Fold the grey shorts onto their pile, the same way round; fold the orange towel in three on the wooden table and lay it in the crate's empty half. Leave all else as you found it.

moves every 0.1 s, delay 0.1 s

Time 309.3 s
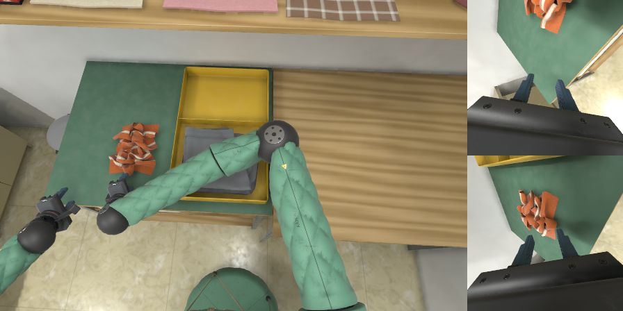C569 R402731313483570569515571432045e527663317 L351731301485571569517571431045e300664156

R505501511487506503500 L512500519488503494497
R505502511486506503500 L513502521487503494500
R504502511486506503500 L513502520488504494500
R504503512486506504500 L512503520488504494500
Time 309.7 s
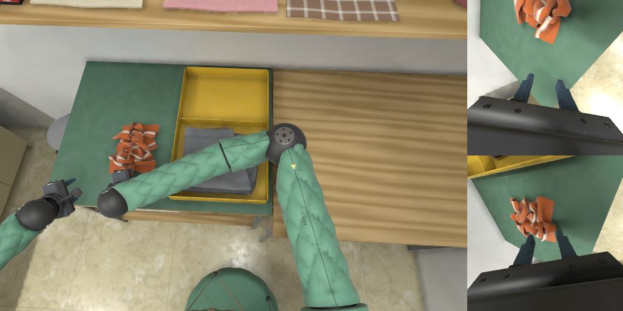C569 R404732318485581556506558418042e533669317 L356732310494582557519557420045e296662172

R504503511486506504500 L512503520488504494500
R505504512486506503500 L513504520488504493500
R505506513486506503497 L513505521487504494500
R504507512486507503500 L513506521487504495500
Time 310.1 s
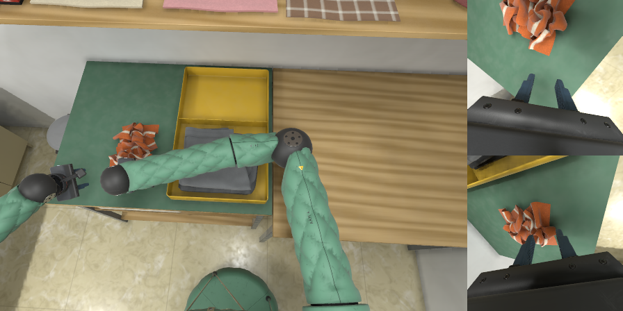C569 R405734323485590541496541409042e539676317 L361734318504590543518541411042e295661190

R504508512486507503500 L513508521487504496497
R504512512487508502500 L512512520487504497500
R505517513487509500500 L512516520487504499500
R504519511488508500500 L510518518488503500500
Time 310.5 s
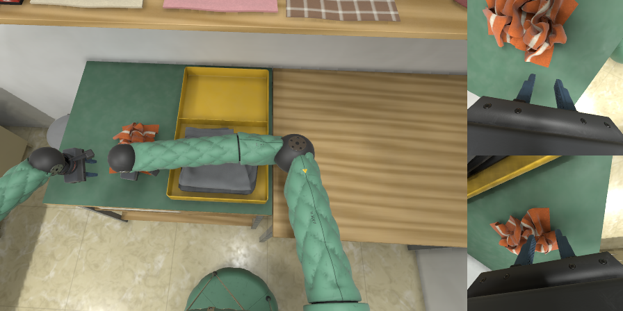C569 R407738329485596522485520403039e542685316 L366738328513596523514521403039e296662210

R503517510490507500500 L509518515490503500500e509501546
R503514507493506500500 L508514511492503500500
R502510505495504500500 L506508508495502500500
R502505502 L503504503497501500500
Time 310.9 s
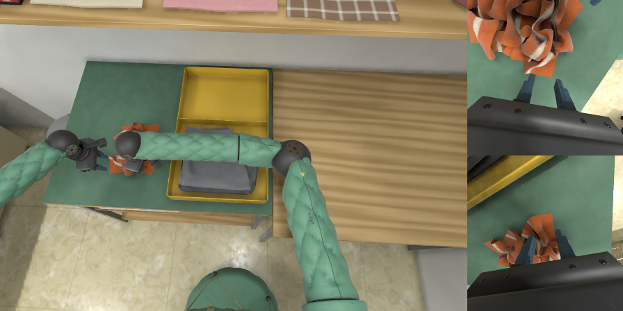C569 R408748335487599506472502404039e541692315 L371748336514599504509502400039e300662228

L501500500
hold
L501498499
hold
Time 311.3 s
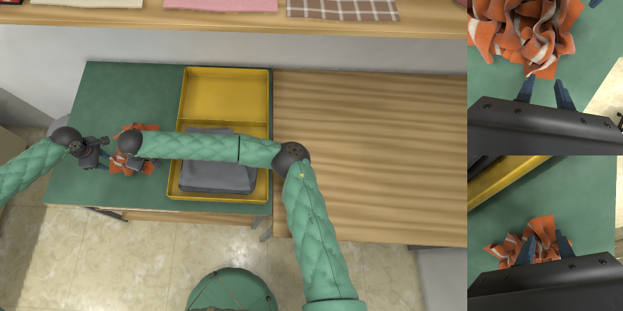C569 R408749335487599504471500404039e541693314 L371749337514599501508500400039e301663231

hold
R500498500
L500498499
R500498499
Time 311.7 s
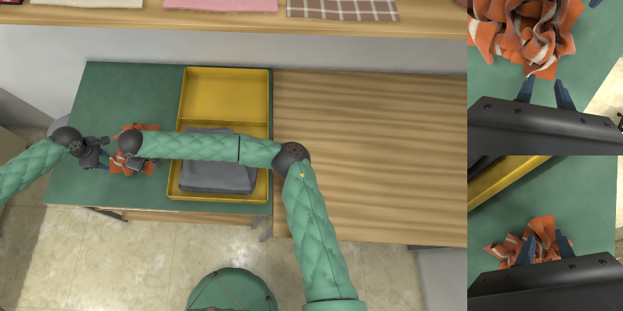C569 R408749336487599504471500404039e541693314 L371749337514599501508500400039e301663231

hold
hold
hold
R501502500 L501502499
R501507500500501500500 L502507498
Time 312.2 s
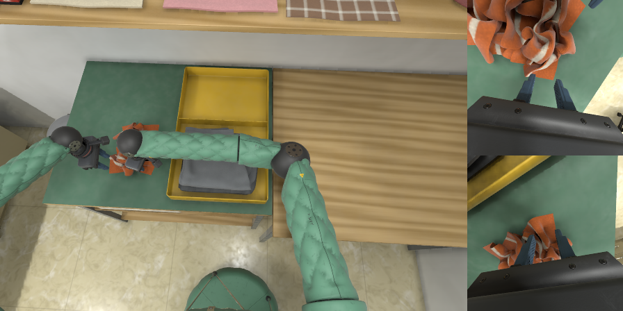C569 R408749336487599504471500404039e541693314 L371749337514599501508500400039e301663231

R501511499 L502511498500500501500
R501513499 L502513499
R502514500 L502514499
R502514500 L502514499
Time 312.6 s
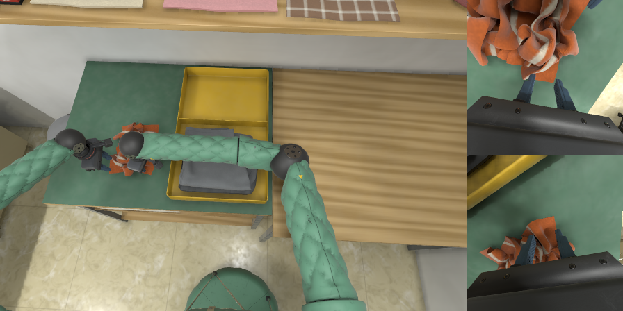C569 R408754336487599504470500405039e541696313 L372754337514599501508500400039e302664232

R501511499 L502511499
R501506498 L502506499
R501501499
R501499499
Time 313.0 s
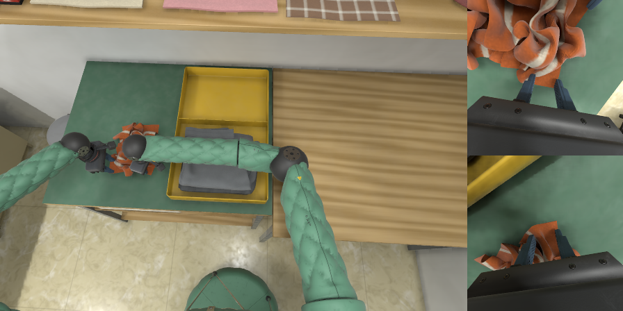C569 R408760336487599504470500405039e541698313 L372760337514599501508500400039e302665234

hold
hold
L500499499
R501499499 L501500499
R500500499 L501500499
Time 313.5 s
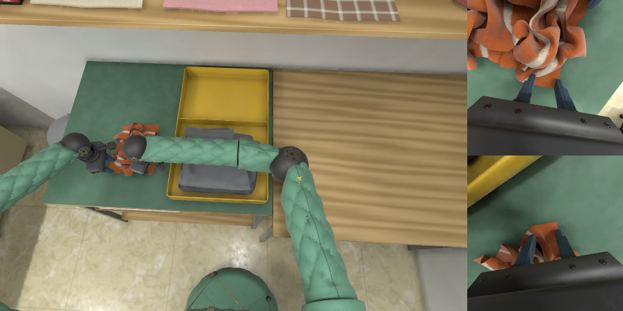C569 R408760336487599504470500405039e541698313 L372760337514599501508500400039e302665234

R500501499 L501501499
R501501499 L501501499
R501501500 L501501499
R500501500 L501501499
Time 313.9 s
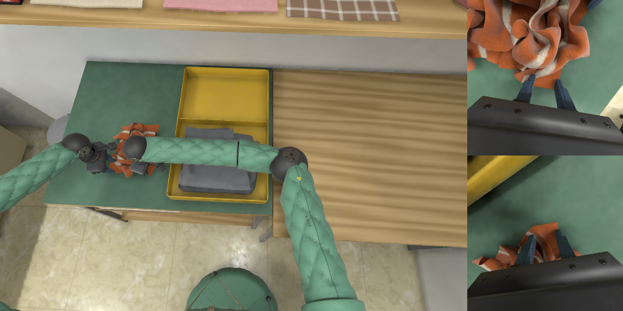C569 R408761336487599504470500405039e540699313 L372761337514599501508500400039e302665234

R500501499
R501501499500500500494 L501500499500500500493
hold
R501501499
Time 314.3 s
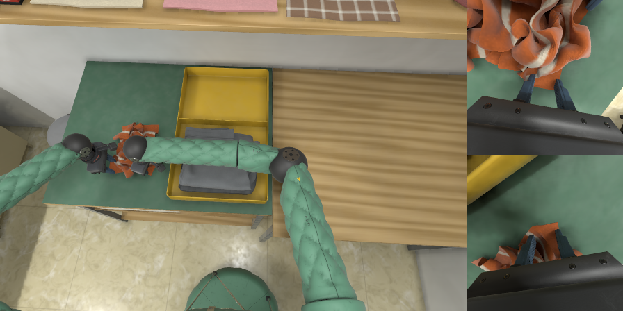C569 R408762336487599504470500405039e540699312 L372762337514599501508500400039e302665234

R500501499500500500492 L501500499
L502501499
hold
R501501499500500501494 L501501498500500500490
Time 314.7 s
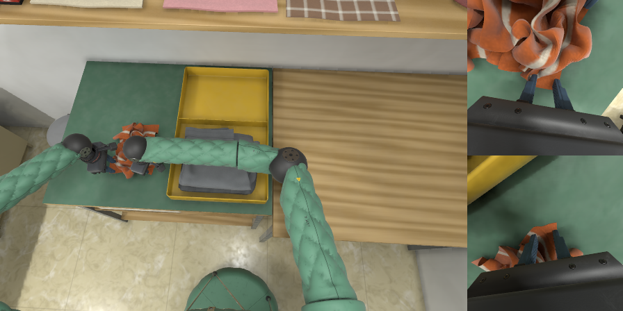C569 R408762336487599504470500405030e540699312 L372762337513599501508500400032e302665235

L501501498500500500490
R501501499499500500492 L501501498500500500495
hold
R500501499500500500500 L501500498
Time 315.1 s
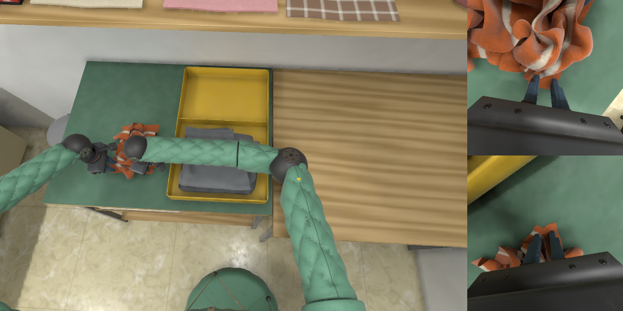C569 R408762336487599504470500405017e540699312 L372762337513599502508500400019e302665234

hold
R501501498500500500493 L501501499500500500492
hold
R501501498500500501496 L501501498499500500496
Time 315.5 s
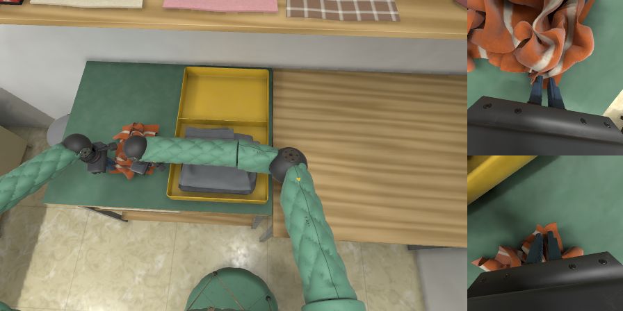C569 R408762336487599504470500405011e540699312 L372762338514599502509501400011e302665234

hold
R500501498500500500495
hold
hold
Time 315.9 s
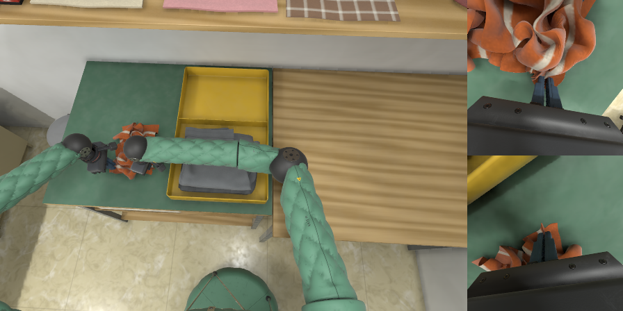C569 R408762337487599504470500405002e540699312 L372762338514599501509500400006e302665235

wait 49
R501498498 L501499497
R501495498 L501496497
R501491498 L500492498500500500495
R501487498 L500488499
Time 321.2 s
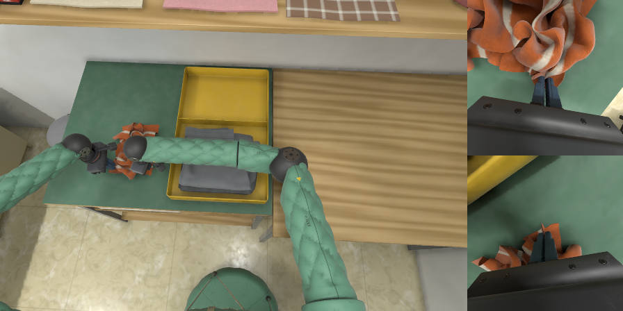C569 R408761336487599504470500405002e540699313 L372761337514599501509500400005e302665234

R502486498 L501486499
R502487498 L501486498
R502488499 L500487499
R501488499 L500487499
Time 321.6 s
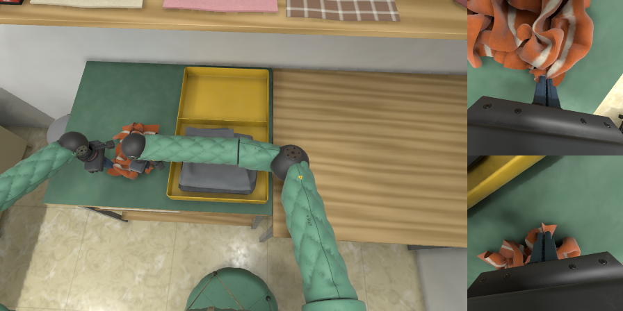C569 R408756336487599504470500405002e541696313 L372757337514599501509500400002e302664233

R501489499 L500488499
R501490499 L500490499
R502491499 L500491499500501500500
R502493499 L501493499
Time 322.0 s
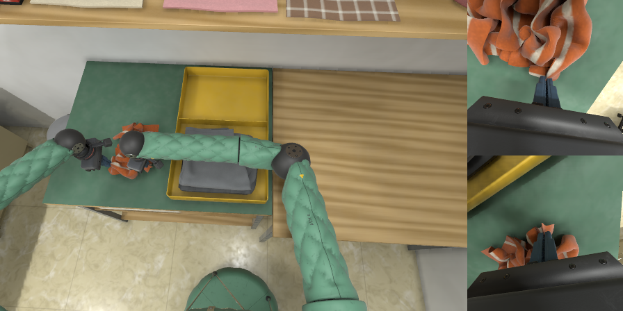C569 R409752336487599504470500405002e541694314 L372753337514599501509500400002e301664231

R501496499 L501496499
hold
hold
hold
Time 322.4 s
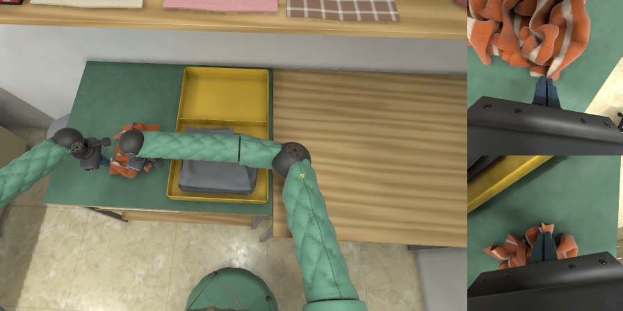C569 R409751336487599504470500405002e542694314 L372751337514599501508500400002e301664231

hold
hold
hold
R503493498499499500500 L500493499500500501500
R505486498499498499500 L498486498500501502500
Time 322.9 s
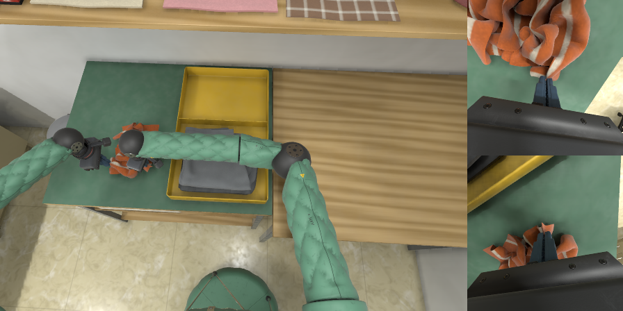C569 R409751336487599504470500405002e542694314 L372751337514599501508500400002e301664231

R507480497500496498500 L497480498500502502500
R509477495500495498500 L497476498500503502500
R509475496499495497500 L496474498500503503500
R508475497499495497500 L496474498500503503500
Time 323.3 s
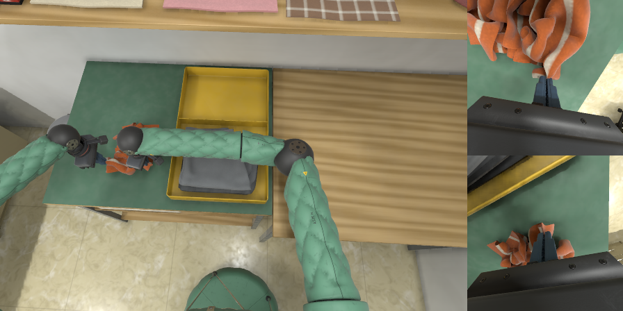C569 R412743335489599503475500403002e543689315 L370744336511599500505500400002e301662230

R508475496499495497500 L497475497500503503500
R508475496499495498500 L497476497500502503500
R507475496500496498500 L498474497500502503500
R507475496500497498500 L498474497500502502500
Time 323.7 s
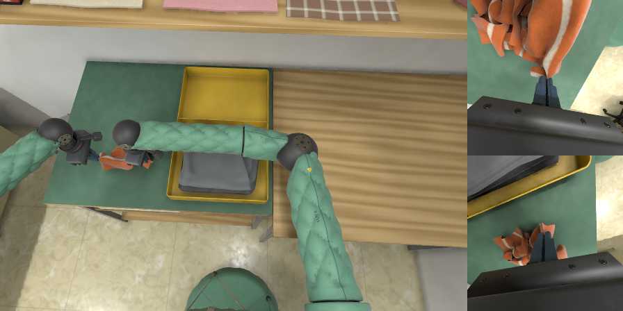C569 R414734334492600501482499402002e544682317 L368734336507600500501500400002e300661228

R507475496500497498500 L498475497500502502500
R506474495499497498500 L498474497500502502500
R505474495499496497500 L498474496500503502500
R505475495500496497500e492494500 L498475496500503502500e501494503
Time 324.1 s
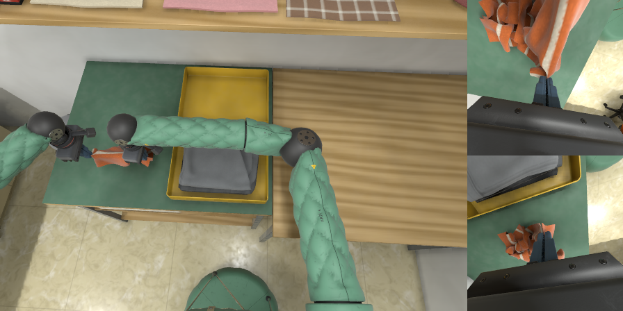C569 R417722332496600500487499401002e545676318 L367722335504600500498500400002e300660226

R505477495500497498500e495493500 L499477496500502502500
R504480495500498499500 L499479497500501502500
R504483496500498499500 L499484497500501502500
R503489497 L500488498
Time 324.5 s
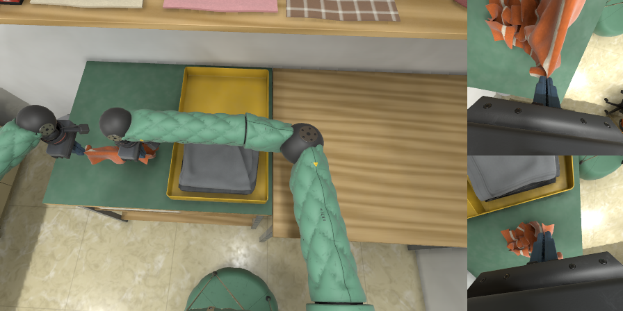C569 R418714331499600499492499400002e545671318 L366714334501600500495500400002e299657226

R502493498500499499500 L500492499500501501500
hold
hold
hold
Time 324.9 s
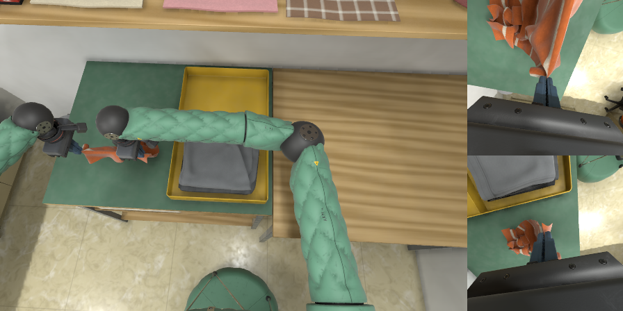C569 R419710330500600499493499400002e544669318 L366710333500600500494500400002e300657226

hold
hold
hold
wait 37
R501490499502500500500 L501490499502500500500
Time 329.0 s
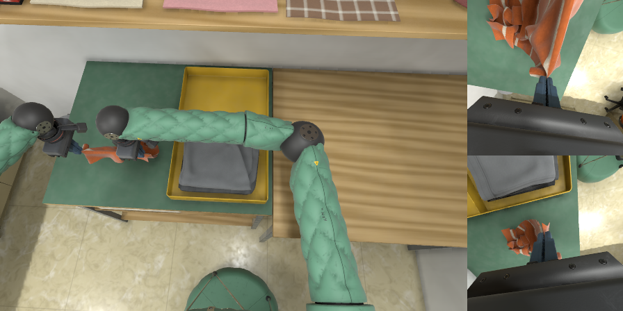C569 R419710330500600499493499400002e545669318 L366710333500600500493500400002e300657226

R500481498503500500500 L501480498504500500500
R500471497505500499500 L502471496505500500500
R500465496506500499500 L503466495505500500500
R500463496507500500500 L503463496506500500500
